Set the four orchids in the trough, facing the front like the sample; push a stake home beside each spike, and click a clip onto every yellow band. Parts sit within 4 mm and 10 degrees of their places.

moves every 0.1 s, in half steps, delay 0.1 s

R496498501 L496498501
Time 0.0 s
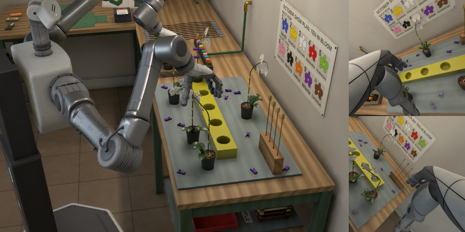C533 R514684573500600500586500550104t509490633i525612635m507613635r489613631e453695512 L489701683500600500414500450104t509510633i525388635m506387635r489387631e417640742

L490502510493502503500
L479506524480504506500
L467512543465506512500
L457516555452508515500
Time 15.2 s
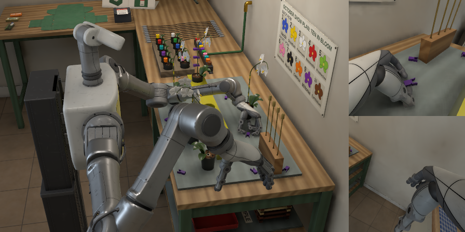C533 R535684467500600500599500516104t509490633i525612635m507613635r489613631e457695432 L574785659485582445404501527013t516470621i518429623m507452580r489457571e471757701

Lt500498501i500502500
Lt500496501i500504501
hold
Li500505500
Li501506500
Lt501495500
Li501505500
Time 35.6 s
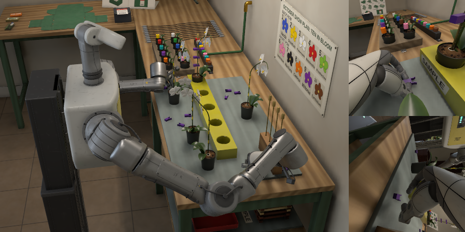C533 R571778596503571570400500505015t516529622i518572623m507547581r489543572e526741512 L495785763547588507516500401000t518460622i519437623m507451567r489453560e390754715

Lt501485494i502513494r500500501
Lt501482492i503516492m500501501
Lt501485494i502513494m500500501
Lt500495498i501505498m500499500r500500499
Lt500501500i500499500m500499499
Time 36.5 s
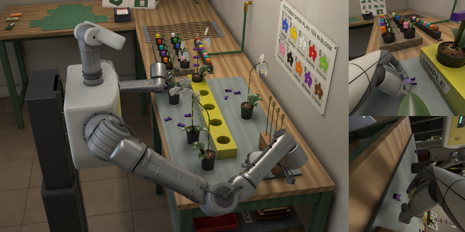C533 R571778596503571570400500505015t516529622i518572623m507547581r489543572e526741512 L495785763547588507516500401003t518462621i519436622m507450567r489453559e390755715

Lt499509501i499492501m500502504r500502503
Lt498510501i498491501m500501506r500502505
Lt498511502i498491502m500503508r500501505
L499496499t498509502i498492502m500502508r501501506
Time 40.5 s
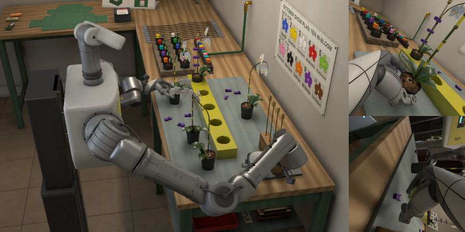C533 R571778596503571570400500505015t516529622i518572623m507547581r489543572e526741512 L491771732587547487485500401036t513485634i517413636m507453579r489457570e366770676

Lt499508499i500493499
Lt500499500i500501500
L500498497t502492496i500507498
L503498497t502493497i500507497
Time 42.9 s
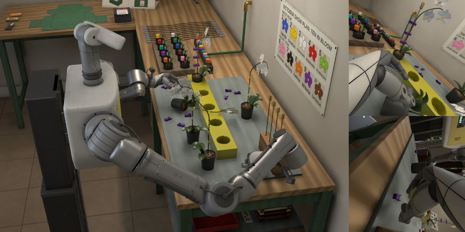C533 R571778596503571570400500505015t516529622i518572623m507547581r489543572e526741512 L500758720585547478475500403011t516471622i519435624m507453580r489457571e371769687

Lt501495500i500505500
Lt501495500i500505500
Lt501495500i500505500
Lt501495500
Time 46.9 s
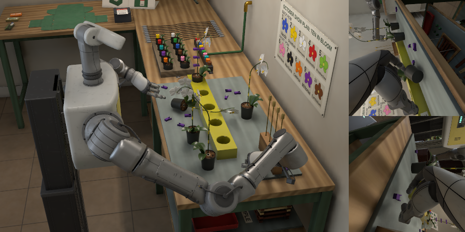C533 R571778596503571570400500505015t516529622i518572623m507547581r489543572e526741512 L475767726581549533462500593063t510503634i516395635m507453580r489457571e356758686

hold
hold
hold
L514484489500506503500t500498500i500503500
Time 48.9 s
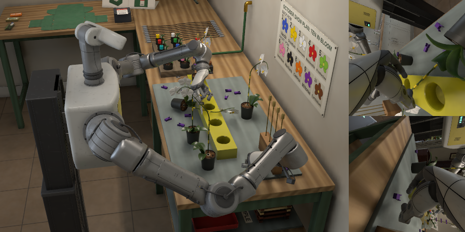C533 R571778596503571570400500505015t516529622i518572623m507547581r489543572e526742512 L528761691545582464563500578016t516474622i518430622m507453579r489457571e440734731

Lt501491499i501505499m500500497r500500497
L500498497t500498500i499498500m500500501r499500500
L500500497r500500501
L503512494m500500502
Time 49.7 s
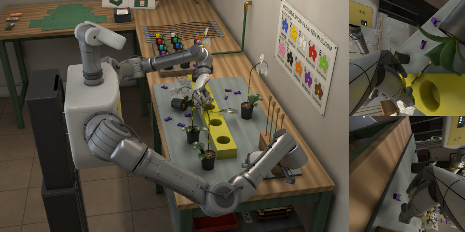C533 R571778596503571570400500505015t516529622i518572623m507547581r489543572e526742512 L530768689545582463564500577014t516470622i518427624m507453580r489457571e441737730

L501518496
L499508496
L497504497
hold
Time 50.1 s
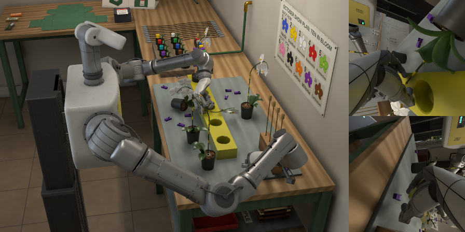C533 R571778596503571570400500505015t516529622i518572623m507547581r489543572e526742512 L530772689544582463564500577015t516471622i518427624m507453580r489457571e441739728

hold
Lt500499500i500502500
Lt501495500i501505500
hold
Lt501495500i501505500
Lt500496500i500505500
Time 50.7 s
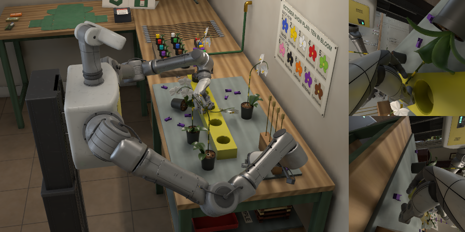C533 R571778596503571570400500505015t516529622i518572623m507547581r489543572e526742512 L530771689544582463564500577010t517468622i518430624m507453580r489457571e441739728

Lt501496500i500505500
Lt501496500i501505500
Lt501496500i501505500
Lt501496500i501505500
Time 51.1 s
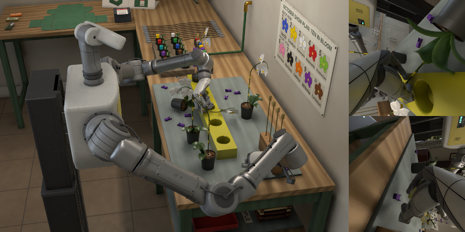C533 R571778596503571570400500505015t516529622i518572623m507547581r489543572e526742512 L530771689544582463564500577003t517463622i518435624m507453580r489457571e441739728

Lt500496500i500505500
Lt500496500i500505500
Lt501496500i501505500
Lt501496500i501505500
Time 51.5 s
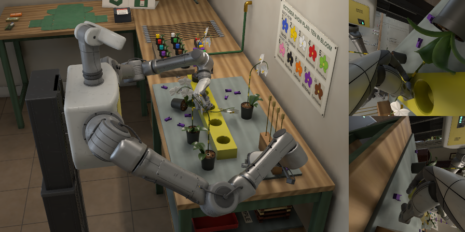C533 R571778596503571570400500505015t516529622i518572623m507547581r489543572e526742512 L530771689544582463564500577000t518458622i519440624m507453580r489457571e441739728

Lt500498499i500502498m500500499
Lt500496498i500505497m500500497r500500497
Li501505497m500500496
Lt500495498r500500497
Lm500500497r500500497
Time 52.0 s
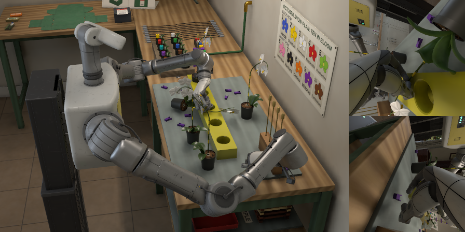C533 R571778596503571570400500505015t516529622i518572623m507547581r489543572e526742512 L530771689544582463564500577000t518457622i519441623m507453578r489457569e441739728

L499498499m500500497r500500497
Lm500500497r500500497
Lm500500497r500499497
Lm500500497
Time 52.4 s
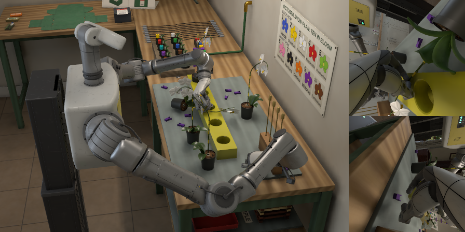C533 R571778596503571570400500505015t516529622i518572623m507547581r489543572e526742512 L530771689544582463564500577000t518457622i519441623m507453573r489456564e441739728

Lt500496499i500504499
Lt500497499i500503499r500499500
L497496497m500500501r500499501
L494486500499500496500
L492474503494500491500m500500502r500500501
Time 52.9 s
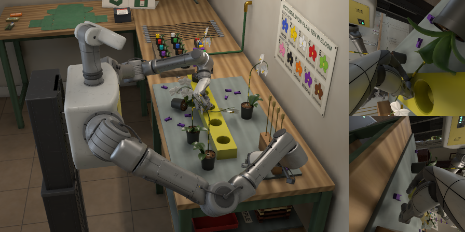C533 R571778596503571570400500505015t516529622i518572623m507547581r489543572e526742512 L530771689544582463564500577000t518457622i519441624m507453572r489455564e441739728

L489468506492500489500
L487468507492500489500
L486468508490500490500
L487472507492502491500
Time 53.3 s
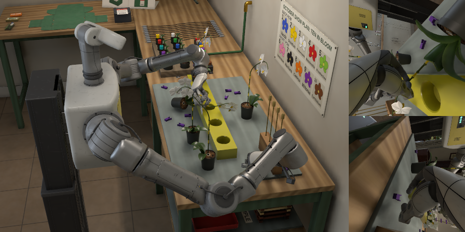C533 R571778596503571570400500505015t516529622i518572623m507547581r489543572e526742512 L528765690551576459564499577000t518457622i519441624m507453573r489455564e437738730

L492482503
L496492499499500499500
L497498497
hold
L496496499499500499500
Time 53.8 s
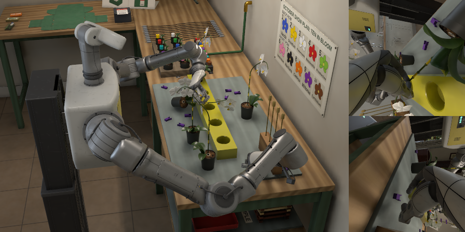C533 R571778596503571570400500505015t516529622i518572623m507547581r489543572e526742512 L527762691553573456564500577000t518457622i519441624m507453573r489455564e435738730

L489482506496502493500
L482466513492502489500
L477456520490502487500
L474456520489502489500
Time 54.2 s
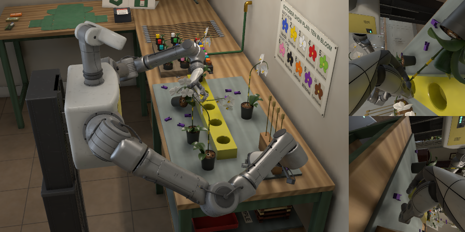C533 R571778596503571570400500505015t516529622i518572623m507547581r489543572e526742512 L525759692555569454565500576000t518457622i519441624m507453573r489455564e432738731

L473460521487502487500
L472462522487502487500
L470464524487502487500
L469466525489502486500t501496498
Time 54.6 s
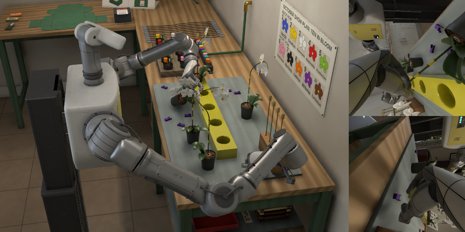C533 R571778596503571570400500505015t516529622i518572623m507547581r489543572e526742512 L520750697561560447566500576000t518457622i519441624m507453573r489455564e426737732

L467468527489502486500t501495498i501504499m500500499
L466470528487504487500m500499498r500500499e476498501
L466474528487504487500i501505498
L464476530490502487500m500499498r500499498
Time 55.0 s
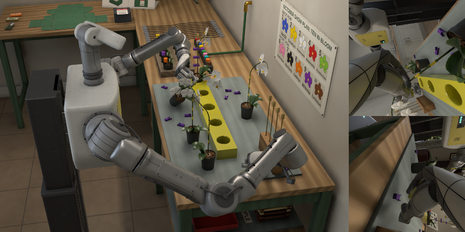C533 R571778596503571570400500505015t516529622i518572623m507547581r489543572e526742512 L514743703565548442567500575000t518457622i519441624m507453572r489455564e419737732

L463478531490502490500t501495498
L462480532490502490500
L463484531
L463486531497500497500
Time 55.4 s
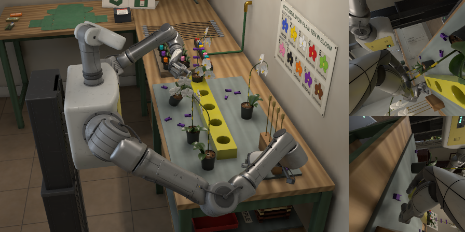C533 R571778596503571570400500505015t516529622i518572623m507547581r489543572e526742512 L506738711568537437568500574000t518457622i519441624m507452570r489454562e412738731

L462488532499502499500e482486504
L460490534499502499500e482486504
L460494534499500499500e482490501
L460496531499500499500e483492500
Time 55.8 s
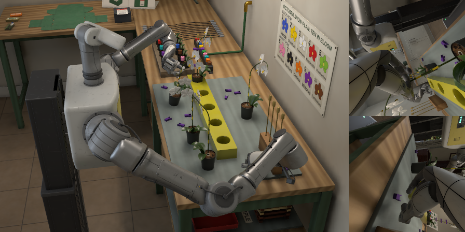C533 R571778596503571570400500505015t516529622i518572623m507547581r489543572e526742512 L499736717569536437568500573000t519456622i520442624m507452570r489454562e408735732

L462498530e486494500
L467502527499502499500e490494501
L480502514e497498500
L493500504
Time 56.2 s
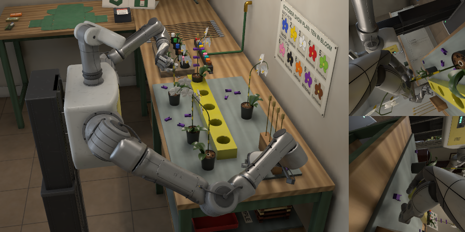C533 R571778596503571570400500505015t516529622i518572623m507547581r489543572e526742512 L491736725569534436568500573000t519456622i520443623m507452570r489454562e404734732

hold
hold
L501500504
L504500513
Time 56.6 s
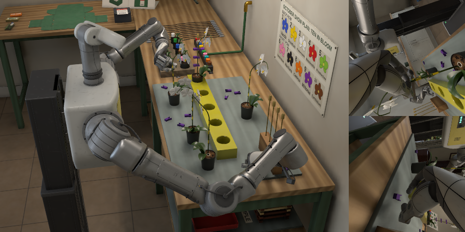C533 R571778596503571570400500505015t516529622i518572623m507547581r489543572e526741512 L490736725569534436568500573000t519456622i520443623m507452570r489454562e404734731

L507500518
L508502517
L504500510i500501500
Lt501497499m500501501r500501501
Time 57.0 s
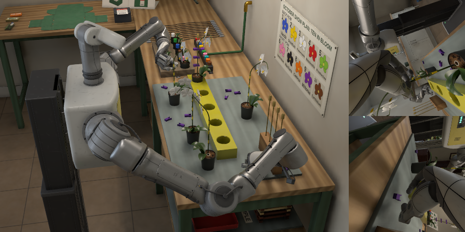C533 R571778596503571570400500505015t516529622i518572623m507547581r489543572e526741512 L492736729568534435569500573000t519456622i520443623m507452570r489454562e408733732

Lm500501502r500501502
hold
Lt501498499i500501500
Lt500499500m500500499r500500499
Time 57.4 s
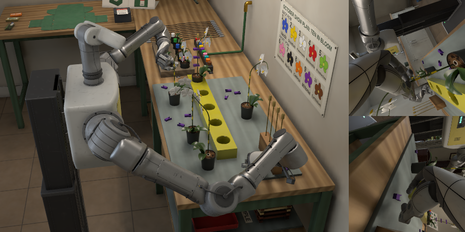C533 R571778596503571570400500505015t516529622i518572623m507547581r489543572e526741512 L492736729569534436568500573000t519456622i520442624m507453572r489455564e408733732

Lt500501500i500499500
hold
Lt500502500i500498500
Lt499505500i499495500m500500504r500501504
Lt499508500i499492500m500500505r500501506
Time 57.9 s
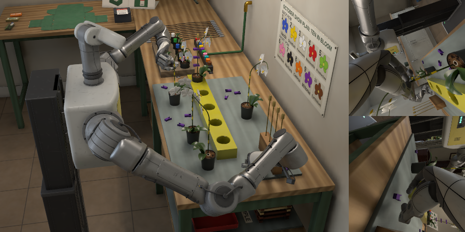C533 R571778596503571570400500505015t516529622i518572623m507547581r489543572e526741512 L492736729569534436568500573000t518457622i520441624m507453571r489455563e408733732

Lt498510500i498490500m500500504r500501506
Lt498511500i498489500m499500502r500501504
Lt498512500i498489500m499500502
Lt498512500i499489500m500500505r500500502
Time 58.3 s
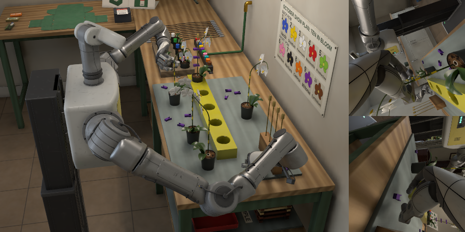C533 R571778596503571570400500505015t516529622i518572623m507547581r489543572e526741512 L492736729569534436568500573012t516469622i518428624m507453576r489457570e408733732

Lt498511501i499489501m500500504
Lt498511505i499489505
Lt497511508i499489508
Lt497511510i500490510
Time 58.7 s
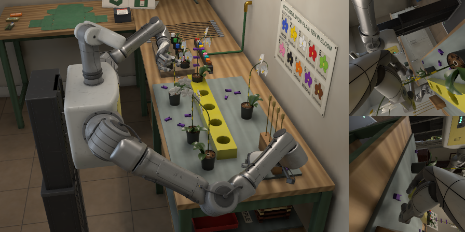C533 R571778596503571570400500505015t516529622i518572623m507547581r489543572e526741512 L492736729569534436568500573034t514483626i516414627m507453580r489456571e408733732

Lt498509506i500490506
Lt498508503i500490503
Lt498510501i500490501
hold
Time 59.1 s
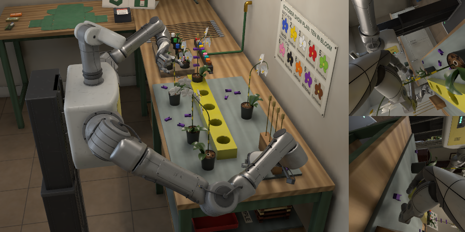C533 R571778596503571570400500505015t516529622i518572623m507547581r489543572e526741512 L492736729569534436568500573050t511494634i516402635m507453580r489456571e408733732

Lt499506500
L494498500e497492503
L480498514e482466510
L463498528501498501500e470446515
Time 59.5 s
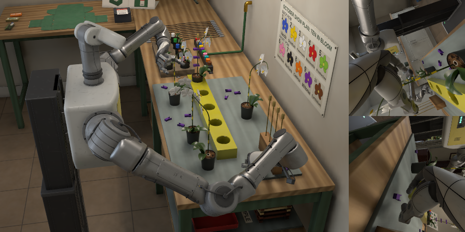C533 R571778596503571570400500505015t516529622i518572623m507547581r489543572e526741512 L492736730569534436568500573062t510502634i516395636m507453580r489456571e407733733

L447500538501492501500e459458507
L440508536504484501500e446482494
L438530519507468504500e412508474
L436552495510452507500e377528450
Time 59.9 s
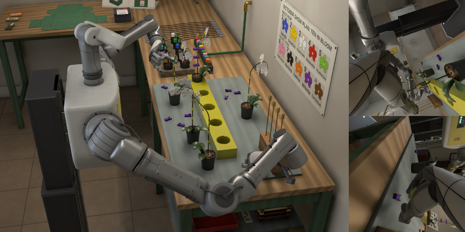C533 R571778596503571570400500505015t516529622i518572623m507547581r489543572e526742512 L483737737572535440564500577062t510502634i516395636m507453580r489456571e398725734

L438574474508442509500e362546426
L448584462507440507500e369552410
L475590455503440508500e394554408
L502586453499444507500e423550416
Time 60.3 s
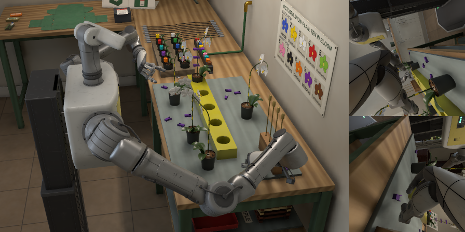C533 R571778596503571570400500505015t516529622i518572623m507547581r489543572e526742512 L471752735587542474530497595062t510502634i516395636m507453580r489456571e371733719

L520566463497456506500
L527542476496470504500
L518520487497484503500
hold
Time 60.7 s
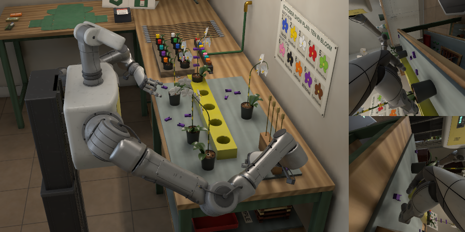C533 R571778596503571570400500505015t516529622i518572623m507547581r489543572e526742512 L474766730588547502498499600062t510502634i516395636m507453580r489456572e359740706

hold
hold
hold
hold
L501498499
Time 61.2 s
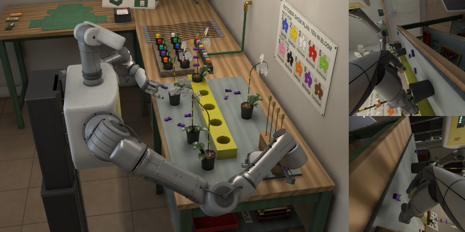C533 R571778596503571570400500505015t516529622i518572623m507547581r489543572e526742512 L475767729588547504496500600062t510502634i516395636m507453580r489456572e359741706

hold
L500498497
hold
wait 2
L513504499500502500500t500498500i500502500
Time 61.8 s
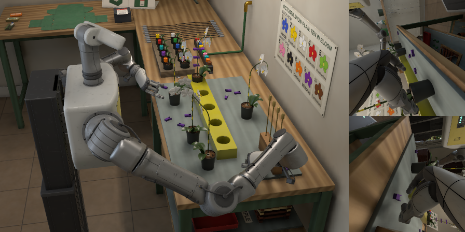C533 R571778596503571570400500505015t516529622i518572623m507547581r489543572e526742512 L475767729588547504496500600062t510502634i516395636m507453580r489456572e359741706

L530510499t501495500i500505500
L545512500501504499500t500497500i500508500
L552512502501504499500t500497500i500503500
L552510502t500497500i500503500e547506530
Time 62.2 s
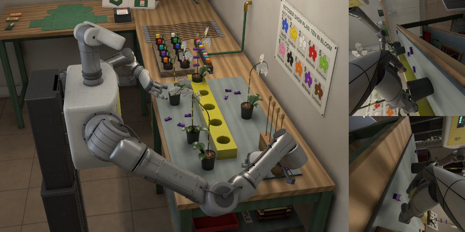C533 R571778596503571570400500505015t516529622i518572623m507547581r489543572e526742512 L481770729588547502497500600056t511499634i516400636m507453580r489456572e364743709

L545508500500502500500i500502500
L531502497t500497500
L514500497t500499500i501500500
L503498497t500495500i501505500m500500498r500500498
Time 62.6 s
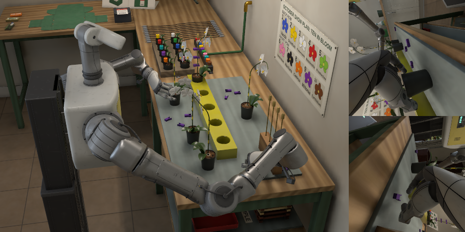C533 R571778596503571570400500505015t516529622i518572623m507547581r489543572e526742512 L491772730588547501499500600052t511496634i516403636m507453580r489456572e372745713

Lt500499500i500501500m500500501r499500500
Lt500498500i500501500m500500501r500500499
Lt500501500i500498500m500500501r500500501
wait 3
L496496499
hold
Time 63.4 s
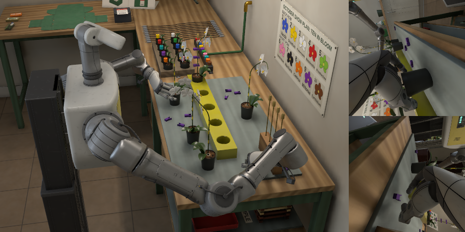C533 R571778596503571570400500505015t516529622i518572623m507547581r489543572e526742512 L491772730588547501499500600049t511494634i517404636m507453580r489456571e372745714

hold
hold
L504498499t500499500i499501499
L507498499t501497498i500503497
Li500504496
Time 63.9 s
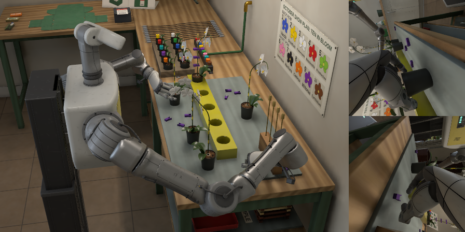C533 R571778596503571570400500505015t516529622i518572623m507547581r489543572e526742512 L491772730588547501499500600049t511494634i517405636m507453580r489456571e373745714

L500498497499498501500t501497497i500505495
Lt501496495i500505495
L497498497500500500500t501496495i500505495
Lt501496495i500504495
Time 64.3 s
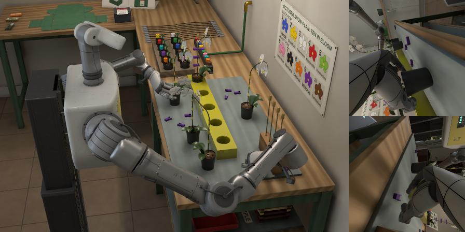C533 R571778596503571570400500505015t516529622i518572623m507547581r489543572e526742512 L492772730588547501498500600039t513488630i517412629m507453580r489456571e373745714

Lt501496495i500504495
Lt501496497i500501500
Lt500496501i500504501m500500499r500500499
Lt500492502i501509500m500500496r500500497
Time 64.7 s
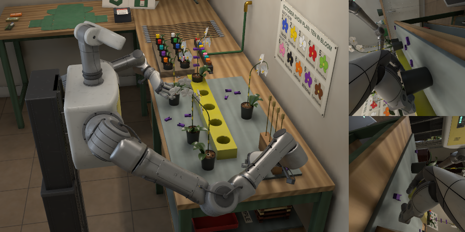C533 R571778596503571570400500505015t516529622i518572623m507547581r489543572e526742512 L492772730588547501499500600035t514485625i516414625m507453580r489456571e373745714

Lt500490501i501513498
Lt500489500m500500497r500500497
Lt500488498i501511497m500500497r500500497
L499496499t500488497m500500497r500500497
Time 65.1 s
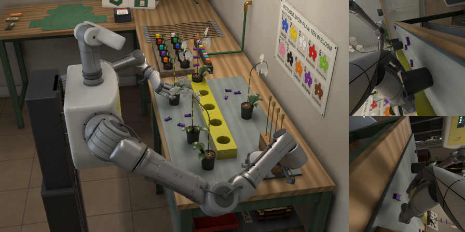C533 R571778596503571570400500505015t516529622i518572623m507547581r489543572e526742512 L492772730588547501499500600034t513485627i516416626m507453576r489456568e373745714

L499484499t500488497m500500497r500500497
L500468497t500488498m500500497r500499497
L503462492500502500500t500488498m500500497r500499497
L509460483500506500500t500488498m500500497r500499497
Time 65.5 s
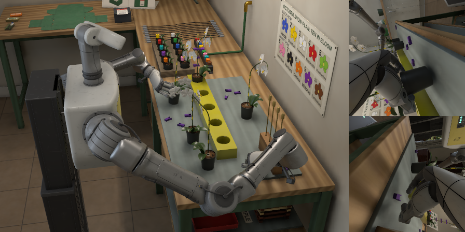C533 R571778596503571570400500505015t516529622i518572623m507547581r489543572e526742512 L492768730588547501499500600034t514485626i516416626m507453572r489456564e373743715

L523462463501510499500t500488498m500500497e518484521
L537466444500512500500t500488499m500499497r500499498e527486524
L550468428500514500500t500488499e539492526
L557468421500516500500t500488499m500499499r500498499e551494529
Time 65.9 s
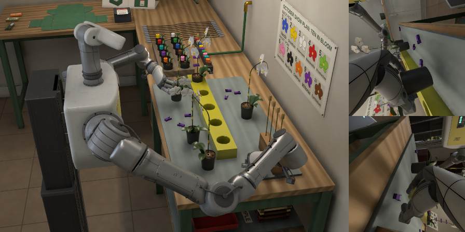C533 R571778596503571570400500505015t516529622i518572623m507547581r489543572e526742512 L497762723588547496505500600034t514485626i516416626m507453569r489455561e376741718

L558470420500518500500t500488499e559494531
L560472418499520499500t500488498e568496531
L561476417500520497500t500488498
L561482417501520499500t500488498
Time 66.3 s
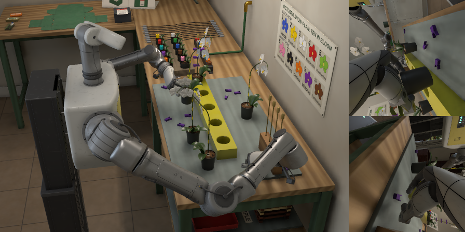C533 R571778596503571570400500505015t516529622i518572623m507547581r489543572e526742512 L510756706587548485517500599035t514485626i516416626m507452568r489453560e387739724

L561488417500516500500t500488499
L561492417500512500500t500488499
L561496414499510499500t500488498e583510510
L560496413499508499500t500488498
